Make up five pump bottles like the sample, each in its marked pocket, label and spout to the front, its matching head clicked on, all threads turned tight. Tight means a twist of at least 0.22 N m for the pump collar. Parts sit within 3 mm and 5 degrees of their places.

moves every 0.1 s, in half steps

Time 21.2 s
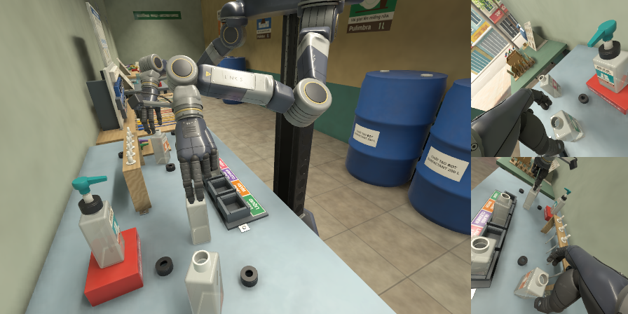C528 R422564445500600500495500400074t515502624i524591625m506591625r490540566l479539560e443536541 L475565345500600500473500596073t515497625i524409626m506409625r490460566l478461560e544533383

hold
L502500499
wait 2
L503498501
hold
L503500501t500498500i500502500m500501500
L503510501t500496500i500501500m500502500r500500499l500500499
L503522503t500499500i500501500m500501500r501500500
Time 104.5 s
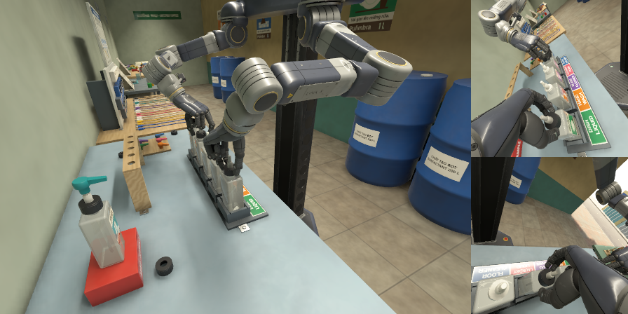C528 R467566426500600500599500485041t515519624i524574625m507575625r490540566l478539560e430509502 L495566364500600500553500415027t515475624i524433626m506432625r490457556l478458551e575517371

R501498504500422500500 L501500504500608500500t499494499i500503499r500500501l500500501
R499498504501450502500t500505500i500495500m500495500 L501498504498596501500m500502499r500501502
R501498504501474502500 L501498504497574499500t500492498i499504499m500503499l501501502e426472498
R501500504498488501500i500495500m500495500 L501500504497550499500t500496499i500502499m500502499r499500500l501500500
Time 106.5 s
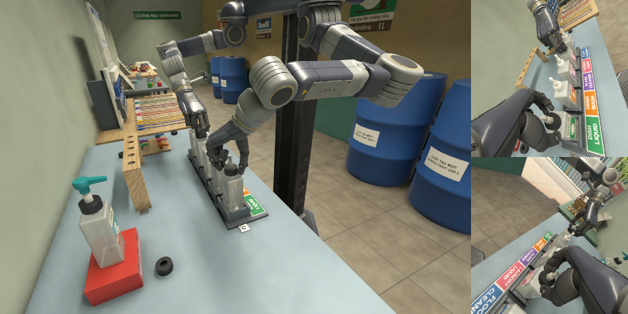C528 R467566426500600500551500414028t514525624i524567625m507568625r490542556l478542551e426504519 L495566364500600500589499453041t515481624i524425625m506426625r490459565l479461559e588521376

R503502503502572499500t502505499r500501501l500500501e511550515 L499498503500444500500
R501500502500576500500t502508499i499497500m499496499e528598510 L501500502500460500500t500495500i500505500m500505500
R498500501500586500500t502513497i499495499m499494498e537604491 L501500502501478502500
R496500501500598500500t502517495i499492498m499491497r500500499l501500499 L501498504500492500500i500505500m500505500
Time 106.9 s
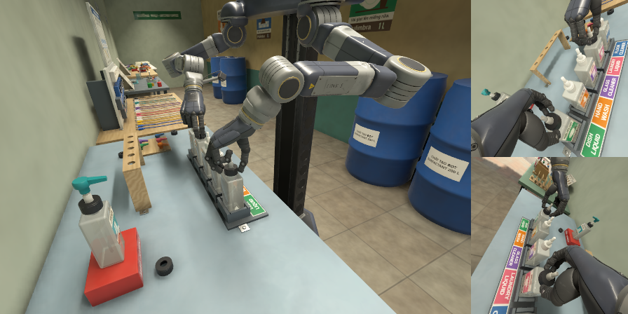C528 R468566426501600500495500400028t515525624i524568625m506568625r490542557l478542552e431520521 L495566364500600500599500483034t516478624i524429625m506429625r490460566l479460559e594522379

R498500501501606502500t502515496i499493498m500492497 L501498502500500500500t499496500i500505500m500505500
R498500501501612502500t502513497m500492498r500501499e540544406 L501500502500510500500i500505500
R500500500501614502500m500493498 L501500502500522500500t500501500i500505500m500499500
R501500502503606501500t502512497i499494499e552526398 L501500502500536500500t500497500i499501500m500501500
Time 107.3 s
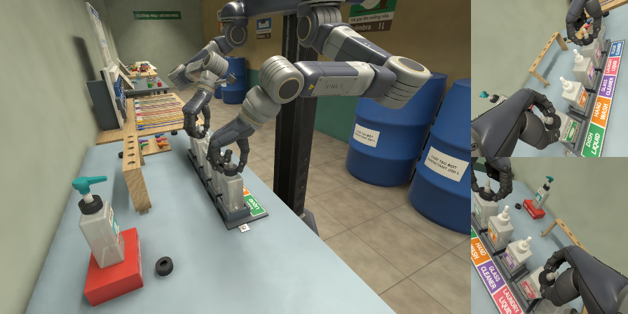C528 R467566426501600499431500427027t515526624i524567625m506568625r490543556l479542551e440531504 L495566364500600500598500479029t515477624i524433626m506433625r490460566l479460559e592522378

R501500504503584501500i499495499 L501500502500550500500t501484496i499506498m500507497r500500498l500500499
R501500504503558501500t501507499i499497499m500496499 L501498502500560500500t502472491i498511496m500513495r500500497l500500497e455484476
R499502504503532501500t500501500i500499500m500499500 L501498504500564500500t502469489i498515495m499515494
R499500504503506501500t500499500i500501500m500501500 L499498504500566500500r500500497l501500497
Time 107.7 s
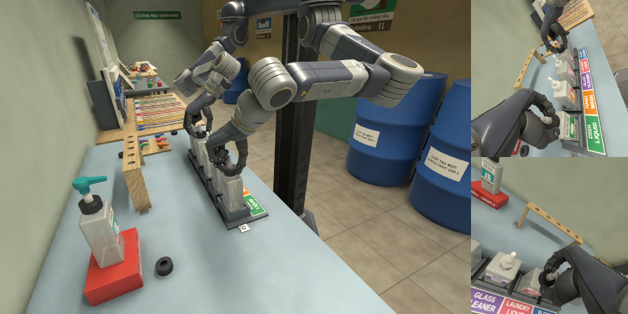C528 R467566425501600499403500475028t514525624i523567625m506568625r490543556l479542551e447534493 L495566364500600500579500439025t517474624i524435625m506433625r491460563l479460557e584520374

R501500504501476502500t500498500i500503500m500503500 L499498504500566500500t501472490r500500497
R501500504500446500500t500497500i500504500m500504500e466486544 L499498503500564500500t500478493i498511497m500512496l501499498e437474478
R499500503500418500500t500496500i500505500m500505500r500499501l500499501 L499498503500564500500t499478493i498510497r499500497l500500498
R499498503500400500500i500504500r500500503l501498503e449472593 L501498504498566501500t498475492i498512496m501513495l500500498
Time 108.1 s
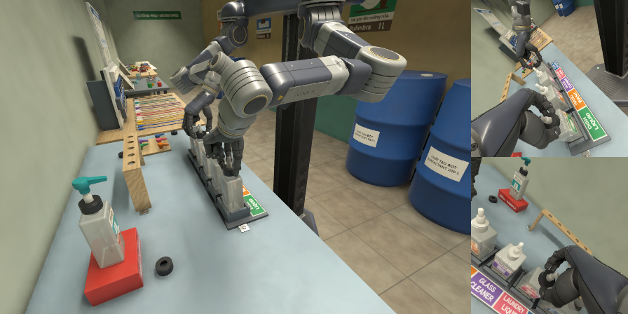C528 R467566425500600500413500450035t514522624i524571625m506572625r490543556l479542551e441532501 L495566364500600500546500411025t518474624i524435625m505433625r491460561l479460555e571515370

R501498504500394500500r500498505l500498505 L501498504498566501500t497472490i498514495m501514494r500499497l500500498
R504498505499394498500r500499503e459456590 L501498504500560500500t496470489i498516495m501514494l500499498
R503498503499396498500r500497504 L501498502499548498500t494470489r500499498
R501498502497408499500r500498504l500500502 L501498502499534498500t492470489r499499499l500499499
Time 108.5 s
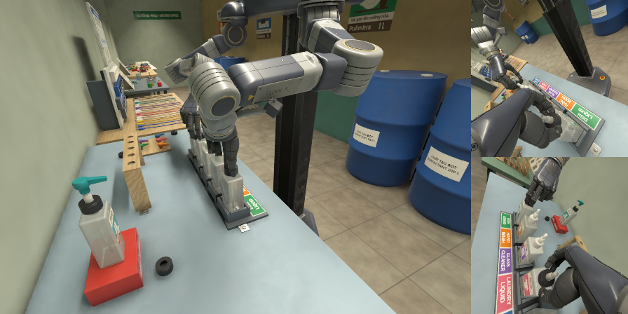C528 R468566426500600501474501404040t514520624i524574625m506575625r490541561l478539556e432523519 L495566364500600500503500400024t522474624i523434625m506435624r490459557l479459552e559511369

R500496500497430499500
R500496500497454499500t501505500i500495500m500495500r500501503l501500503e487470512 L503498501500506500500t489471489m500512495r500499499l500499499
R501498502497474499500
R501500502499488498500i500495500m500495500 Lt488471488r500499499
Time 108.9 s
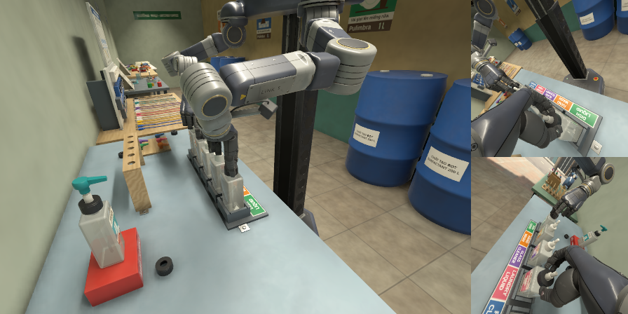C528 R467566426500600500520500402035t515522624i524571625m506572625r490540565l479539559e429516523 L495566364500600500492500400024t523473624i523434625m505436624r490458556l478458551e557511369

Rt500501500i500499500m500499500 L501498504
Rt501511498i499495499m500495498r500500499l500500499 Lt486471488
Rt501517496i499492498m500493497r500500497l500500497
Rt501512497i499494498m500495498
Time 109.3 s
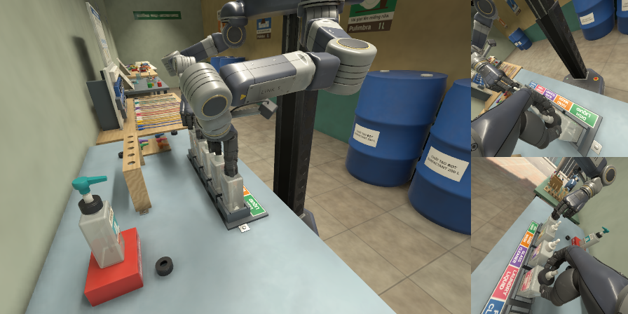C528 R467566426501600500523500403028t515526624i523569625m506568625r490540565l479539558e429516523 L495566364500600500493500400024t521473624i523433625m505435625r490457556l478458551e557511369

Rt501511497i499493498m500495498r500500497l501500497 Lt487471488i499516495
R501498504500502500500t501515496i499491498m500493498r500500497 L501498504500500500500t494478493i499512496m501509496
R501498504500514500500t502519494i499489497m500491497r500500497l501501498 L501498504500490500500t496492498i500504499m500503499
R503498503500528500500t502520494r500500497l500500498 L501498502498478501500t501501500i499499500m500499500e519504500
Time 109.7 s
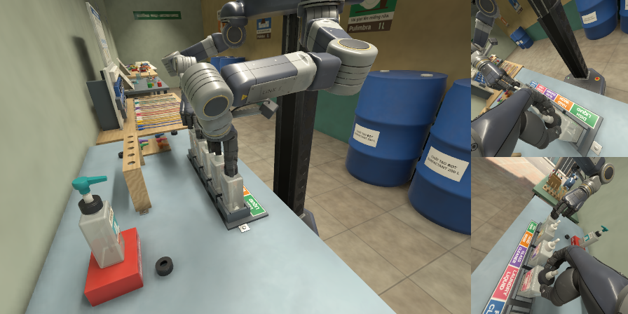C528 R467566426501600500518500402027t515526624i524568625m506568624r490540561l479540555e430517523 L495566364501600501497501400025t520474624i524433625m505435625r490457556l478458551e558511369

R503498501500544500500t502522494i499487497m499489497r500500497l500500498 L503498501498474501500t500502500i499498500m500498500
R503498501501556502500l500500498 L503498503500474500500t501503500i499497500m500497500
R501498502501562502500t504523493i498487497r500501498l500501498 L501496504500480500500t500503500i500496500m500496500
R503500501500562500500t505527491i497486496m500488495 L501492502500488500500t498507500i500493500m500492500r500500503l500502504
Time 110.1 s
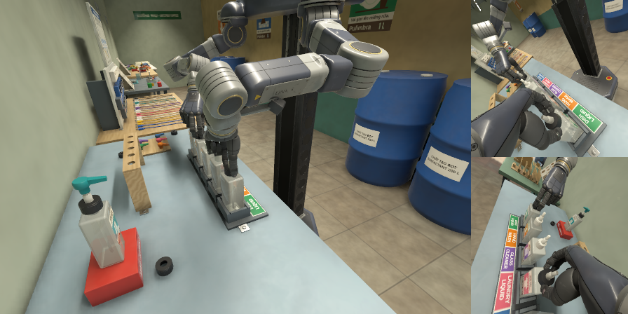C528 R467566426500600500480500402026t513527624i525567625m506567625r491540558l479540552e432523519 L495566364501600500515500401032t520478624i523429626m505431625r490457556l478458551e563513369

R503500501500562500500t506530489i497485495m500486494r499501499l500501499e517526455 L500480500500492500500t496505500i501494500m501493500r500501503l500501503
R501498502500564500500r499501499l500501499 L497470499500490500500t496503500r500502507l501502506
R501498502501564502500 L491464490500476500500t497501500r500501503l500500503e507484496
R501498504501564502500t511530488r500501499 L481466481500458500500m501499500r500500502l500500503e513484496
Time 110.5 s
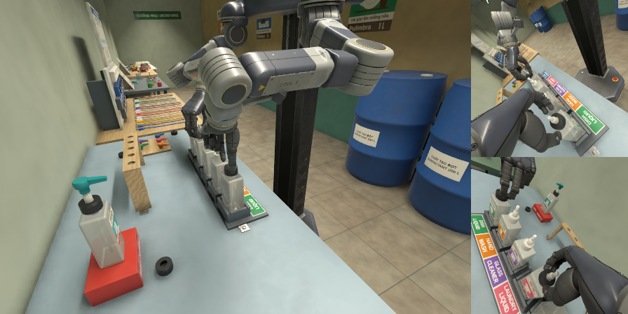C528 R468566426501600500438500422024t508527623i525566625m507567625r490542557l478542551e437529509 L494560363501600500526500403043t516483624i524424626m506424625r490459562l478460556e565511369

R501498502500564500500 L474486470498438501500r500500502l500500502e521498500
R501498502500562500500t516530489m499485494r500501499 L468510464498424501500t499501500m500499500e527516506
R501498504501552502500 L465526461501416502500r500500502e528524508
R501498504501538502500t519530489m498484494 L462534459501414502500i500499500m500499500r500500502l501500501
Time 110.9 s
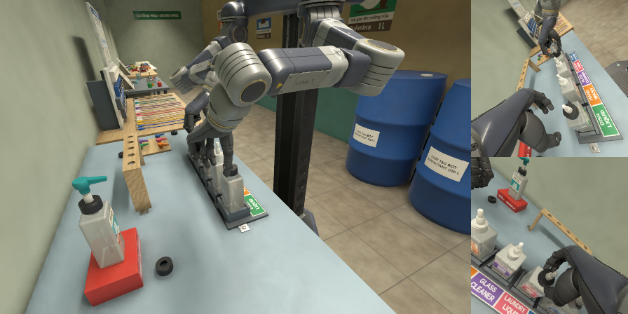C528 R468566426500600499411500455023t507528623i525566625m506566624r490542556l478542551e443532497 L487561355501600500572500430045t515483624i524424626m506423625r490459564l478460558e571513369

R501500502500520500500 L462536459498414501500
Rt519529488i496484495m499488495r500501500 L462538459498414501500m500499500e515518508
L463538461498414501500r500501501l500501501e510510505
Rt520530488m500489495 L463538461498414501500t500501500i500499500e499506503
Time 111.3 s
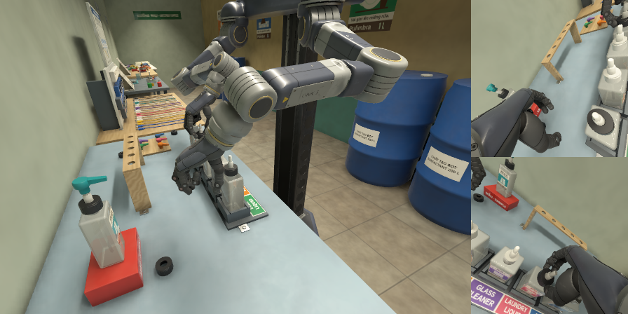C528 R468566426500600499408500462022t507529623i525567625m505565624r490543556l478542551e445533495 L479569346501600501599499487046t515484624i524423626m506422625r490459565l479460559e574516371

L463538461498416501500e485500498
Rt521529488i496482494 L463536461496418501500m500499500e470504499
L463536461496418501500e454510500
Rt522530488 L463536461498418501500
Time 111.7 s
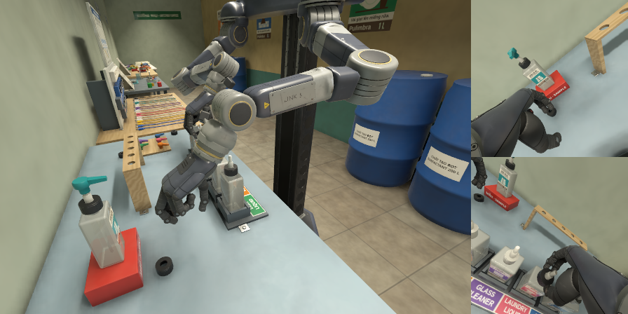C528 R468566426500600499408500462022t508529623i526567625m505565624r490543556l478542551e445533495 L471578337500600501588499548047t515484624i524422626m506422625r490460566l479461560e569517371

L463536461497418499500
L462536459497416499500
L465538461496416499500e389506522
Ri495481493 L467534462496420499500e380498531
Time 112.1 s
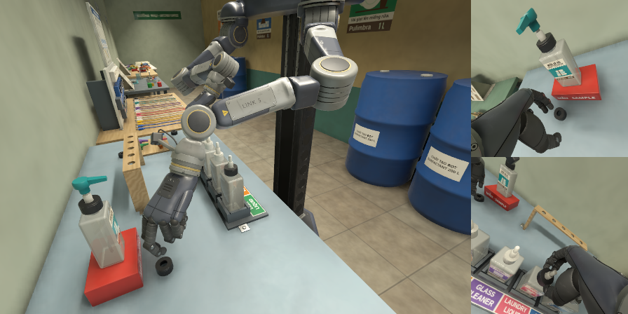C528 R468566426500600500408500461022t509529623i526567625m505564624r490543556l478542551e444533495 L463586327500600501544499590048t515484624i524422626m506421625r490460566l479461560e550519373

R501498502500504500500 L474526470497438499500e392496536
L484518482497458499500
L493508492497476499500
hold
